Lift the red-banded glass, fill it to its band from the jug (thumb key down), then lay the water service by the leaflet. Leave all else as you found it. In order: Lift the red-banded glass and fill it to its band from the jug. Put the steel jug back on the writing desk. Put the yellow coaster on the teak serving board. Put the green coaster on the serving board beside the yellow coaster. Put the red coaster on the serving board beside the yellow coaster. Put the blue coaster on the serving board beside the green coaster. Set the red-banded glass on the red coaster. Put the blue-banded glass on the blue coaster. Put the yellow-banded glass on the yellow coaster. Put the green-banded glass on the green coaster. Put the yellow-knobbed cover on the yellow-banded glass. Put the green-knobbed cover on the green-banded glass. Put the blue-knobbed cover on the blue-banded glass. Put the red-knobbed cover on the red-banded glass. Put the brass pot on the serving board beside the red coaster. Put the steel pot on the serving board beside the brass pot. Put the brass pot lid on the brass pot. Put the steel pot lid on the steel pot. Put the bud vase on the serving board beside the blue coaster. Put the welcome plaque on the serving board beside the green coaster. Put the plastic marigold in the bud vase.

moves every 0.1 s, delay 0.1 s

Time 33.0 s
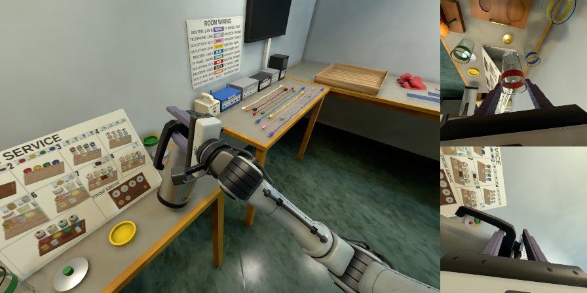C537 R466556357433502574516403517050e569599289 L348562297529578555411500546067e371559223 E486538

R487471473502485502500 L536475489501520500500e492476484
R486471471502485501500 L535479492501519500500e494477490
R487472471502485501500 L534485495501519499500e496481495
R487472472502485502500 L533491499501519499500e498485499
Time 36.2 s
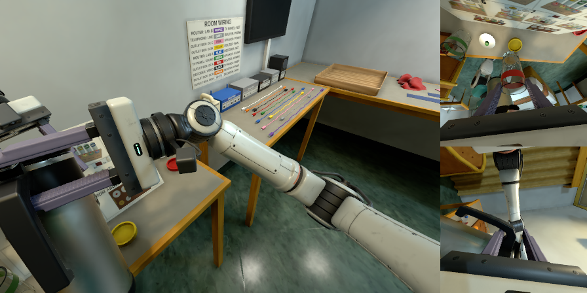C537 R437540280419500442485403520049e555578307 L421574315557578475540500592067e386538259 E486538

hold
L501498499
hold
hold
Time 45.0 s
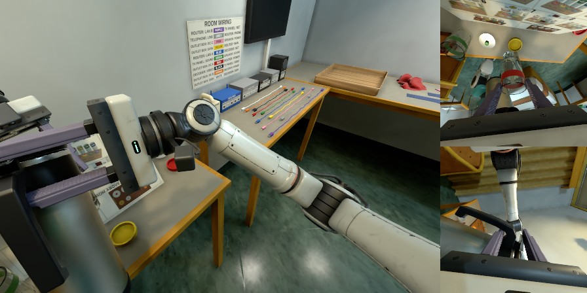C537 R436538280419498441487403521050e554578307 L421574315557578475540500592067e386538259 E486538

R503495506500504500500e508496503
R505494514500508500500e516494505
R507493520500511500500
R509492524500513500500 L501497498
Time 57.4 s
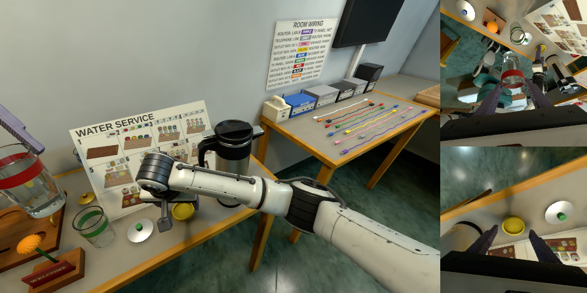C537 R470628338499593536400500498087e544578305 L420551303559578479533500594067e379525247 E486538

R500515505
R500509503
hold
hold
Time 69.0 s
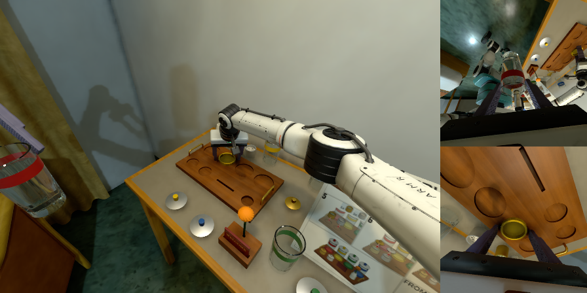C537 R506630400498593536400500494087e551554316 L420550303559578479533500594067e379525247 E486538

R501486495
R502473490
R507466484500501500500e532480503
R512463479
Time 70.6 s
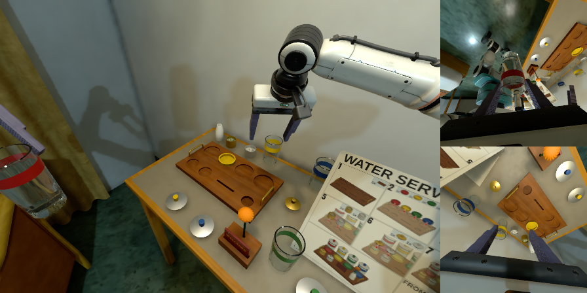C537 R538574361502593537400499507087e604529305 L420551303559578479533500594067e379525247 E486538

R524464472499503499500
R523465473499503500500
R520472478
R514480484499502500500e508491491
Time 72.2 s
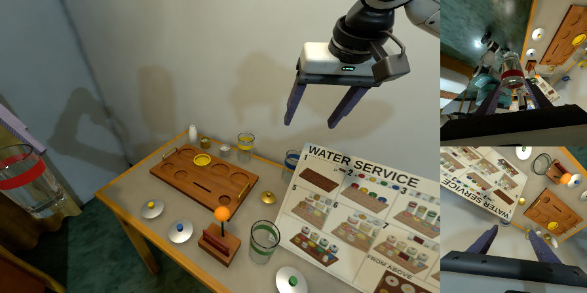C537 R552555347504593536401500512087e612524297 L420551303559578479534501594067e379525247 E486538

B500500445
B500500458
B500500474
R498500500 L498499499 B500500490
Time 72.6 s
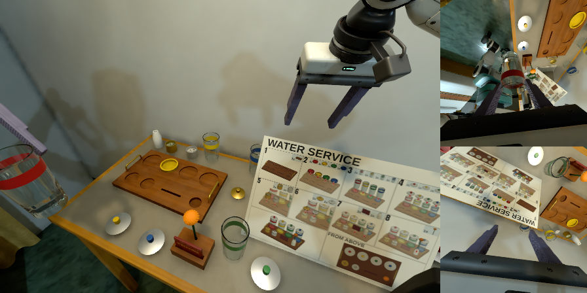C537 R551555347504593536401499512087e613524296 L420551303559578478534501594067e379525248 E486538

hold
hold
hold
hold
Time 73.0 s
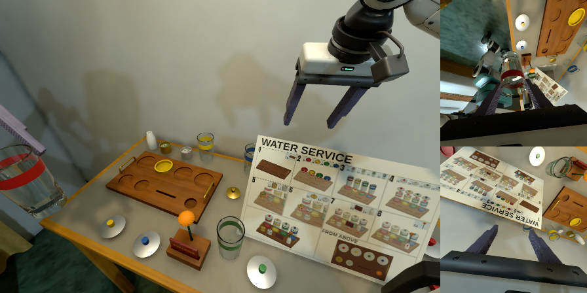C537 R551555347504593536401500512087e612524297 L420551303559578479533500594067e379525247 E486538

R514504502500503500500
R529509503500507500500
R541513503500508500500
R548515503500508500500
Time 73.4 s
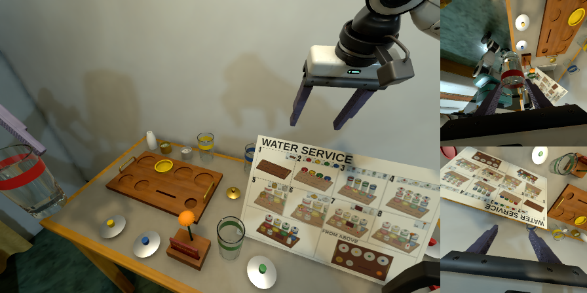C537 R560558348506593535402500519087e618527292 L420551303559578479533500594067e379525247 E486538

R550516501500508500500
R550516499500506500500
R550515497500504499500
R550515495
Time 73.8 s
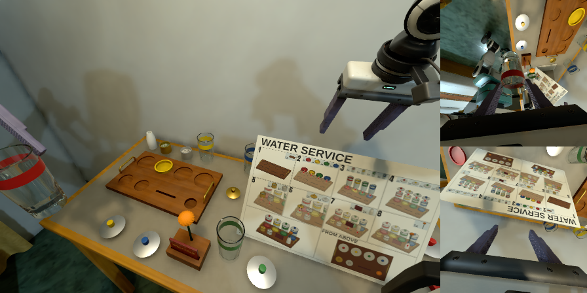C537 R585566348510593534404500529087e629533279 L420551303559578479533500594067e379525247 E486538

R550515494500501500500
R550515493500501500500
R550515493
R549515493500501500500
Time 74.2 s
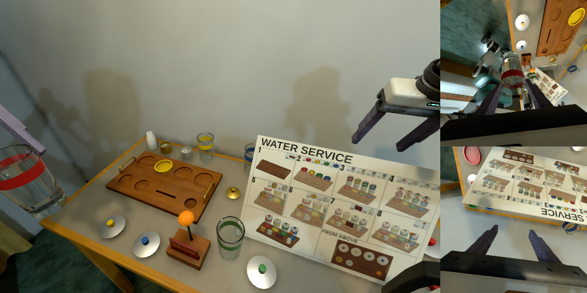C537 R604572346510593534405500530087e636537263 L420551303559578479533500594067e379525247 E486538

R549515493
R550515493500501499500e505508474 Le500500499
R549517493
R547519494501501500500
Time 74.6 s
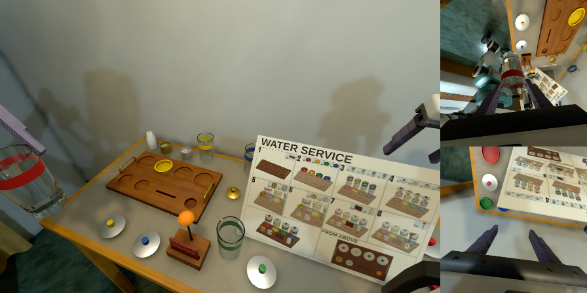C537 R629580343511593534405500531087e638540251 L420551303559578479533500594067e379525247 E486538

R546524493500502500500
R542529493500502499500
R537535494501503499500
R532540495501503500500
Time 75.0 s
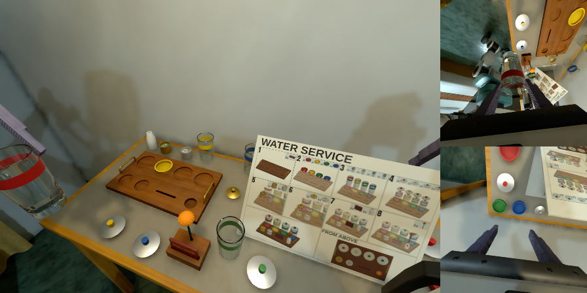C537 R646591341512593534406500533087e639541244 L420551303559578479533500594067e379525247 E486538

R525544495500503500500e499504494
R520547496500504499500
R517548497501504499500
R515548496500503500500
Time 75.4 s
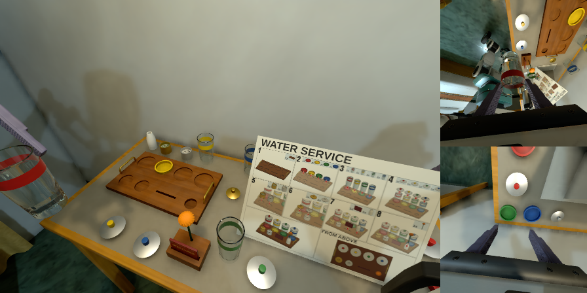C537 R657614339514593533408500539087e639542243 L420552303559578479533500594067e379525247 E486538

R511539497500503500500
R508527498
R504514498
R501504499
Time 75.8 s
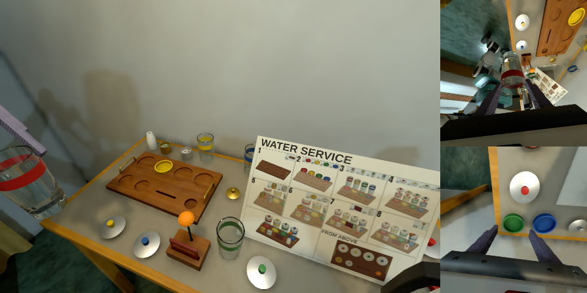C537 R661627338515593532409500541087e639541246 L420552303559578479533500594067e378525247 E486538

hold
hold
hold
hold
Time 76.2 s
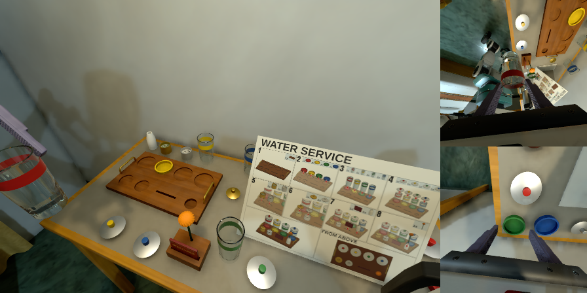C537 R661627338515593533409500541087e639541245 L420552303559578479533500594067e379525247 E486538

R500500501
hold
hold
hold
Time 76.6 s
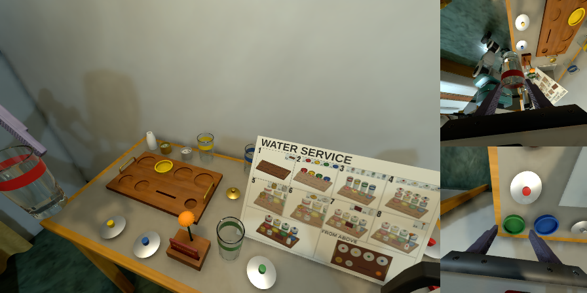C537 R661627338515593533409500541087e639541246 L420552303559578479533500594067e379525247 E486538

R501508502500501500500
R502516504
R503518505
R503515504e499502510
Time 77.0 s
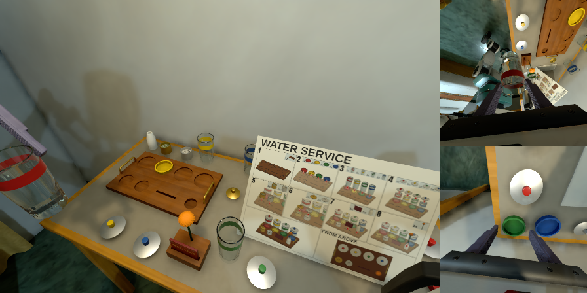C537 R662632340515593532409500542087e639541250 L420552303559578479533500594067e379525247 E486538

R501508503e499504505
hold
hold
R500500500500500500460
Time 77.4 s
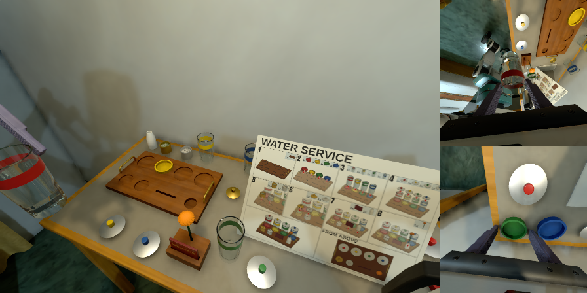C537 R662634341515593532409500542087e638542251 L420551303559578479533500594067e379525247 E486538

R500500500500500500460
R500500500500500500460
hold
hold
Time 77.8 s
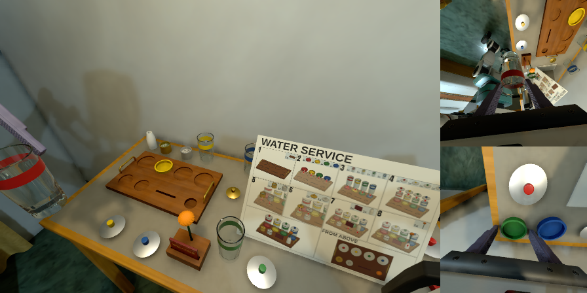C537 R662634341515593532409500542071e638542251 L420551303559578479533500594067e379525247 E486538

R500500500500500500460
R500498500500500500490
R499485500500500500490
R496471502500499500490
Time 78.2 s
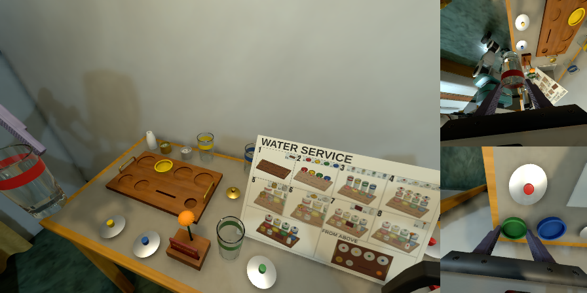C537 R662631341515593532409500542071e638542250 L420551303559578479533500594067e379525247 E486538

R488461506500498500500
R479456510500497500500
R474456512500497500500
R471457513500497501500
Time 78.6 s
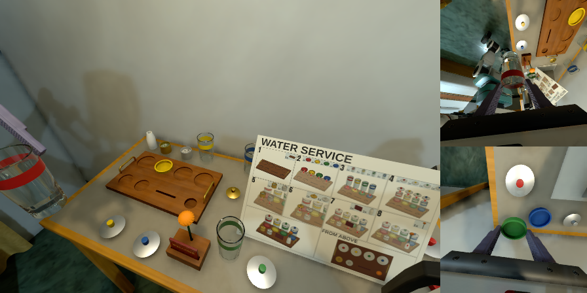C537 R654613344514593533408500539071e639541248 L420551303559578479533500594067e379525247 E486538

R468459515500496501500
R465463515500495500500
R460468516500494500500
R456474516500492500500
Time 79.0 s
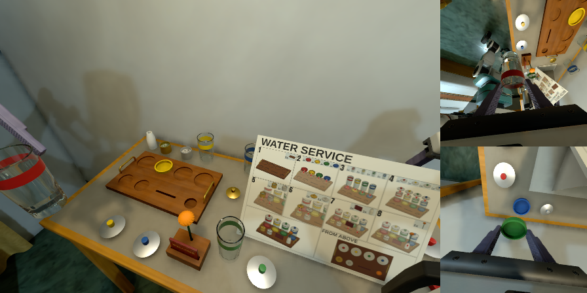C537 R640598350512593534406500533071e638540253 L420551303559578479533500594067e379525247 E486538

R452480516500491500500
R450486515500491501500
R448491515499490501500
R447495515500489500500
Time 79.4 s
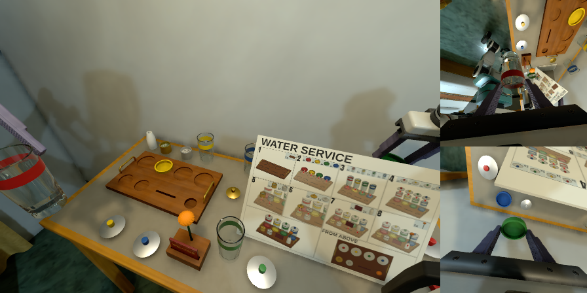C537 R619589356507593535402500520071e636538264 L420551303559578479533500594067e379525247 E486538

R447496515500489500500
R448495514500490501500
R448495514500490501500e487492528 Le500501500
R448496514500489500500e485490529
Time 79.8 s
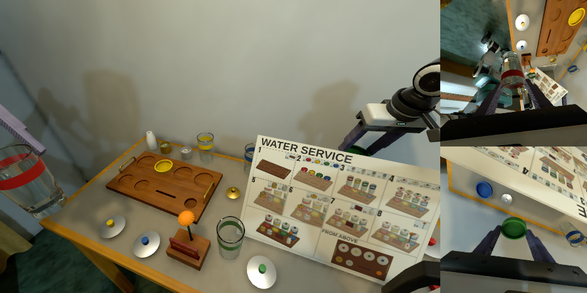C537 R592587363501594535400500502071e630536276 L420551303559578479533500594067e379525247 E486538

R447495514501489500500
R447496514500490501500
R448495515500490501500
R448495515500489500500
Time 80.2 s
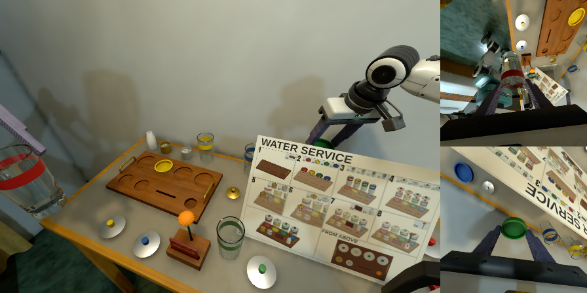C537 R571586369496594535401500488071e621533290 L420551303559578479533500594067e379525247 E486538

R447495514501489500500e473493529
R447495513501489501500e471492527
R448495514501490501500e468492526
R448495514501490500500
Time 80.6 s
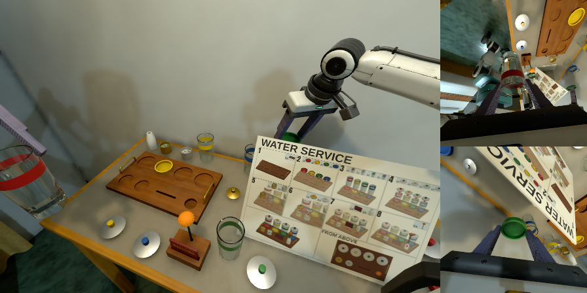C537 R545583375489593534405500470071e607530302 L420551303559578479533501594067e379525247 E486538

R448496513500489500500
R448499513500490500500
R447504512501491501500
R448509509501492501500
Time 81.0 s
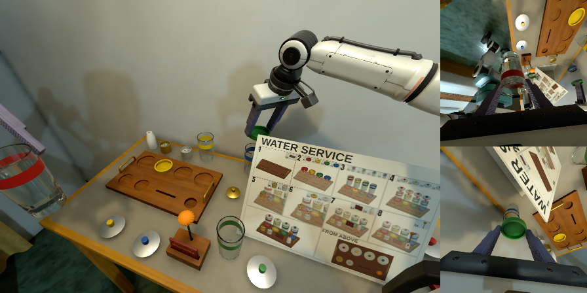C537 R524582380485594531410500457071e590529312 L420551303559578479533500594067e379525247 E486538

R450516506501493500500e463504513
R452521505501494500500e464506510
R455528502501496501500e465510509
R458532500501497501500e467515507
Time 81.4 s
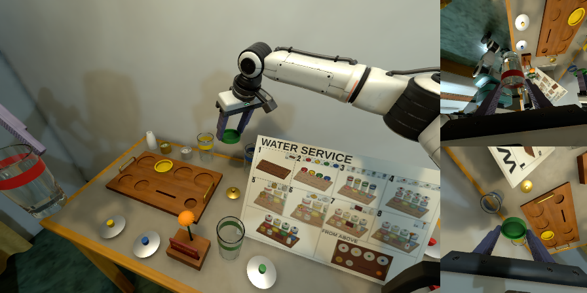C537 R499592382481594530415500447071e572532317 L420551303559578479533500594067e379525247 E486538

R460534499
R460536498501498500500
R461537498
R461536498500499501500
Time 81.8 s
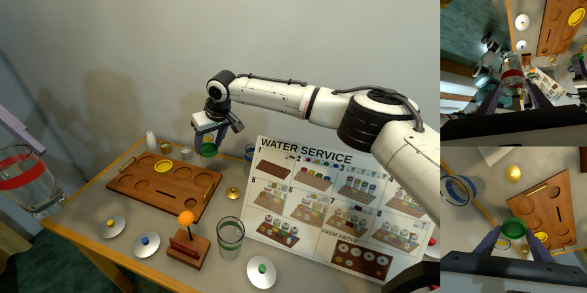C537 R481609381481594530417500445071e556541318 L420551303559578479533500594067e379525247 E486538

R461535498500498501500
R462534498501498500500
R469528499
R478520500501499500500
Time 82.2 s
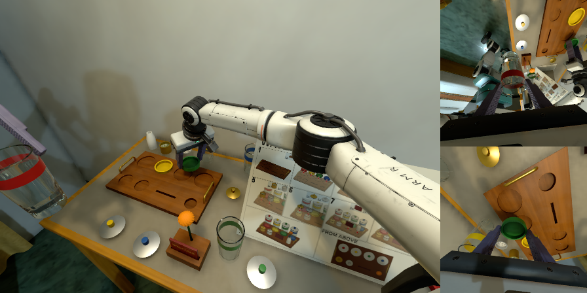C537 R467622380480594528418500443071e537550313 L420551303559578479533500594067e379525247 E486538

R489510500
hold
hold
R501500500
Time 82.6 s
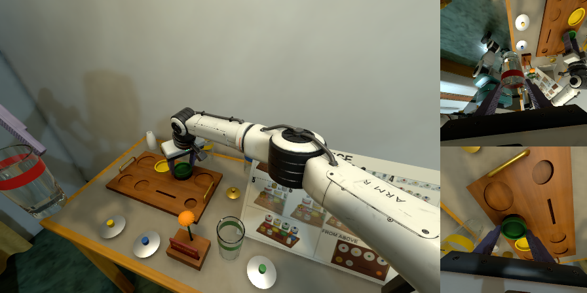C537 R462626380480593529418500442071e532551311 L420551303559578479533500594067e379525247 E486538

hold
R500502500
R500505500
R499507500
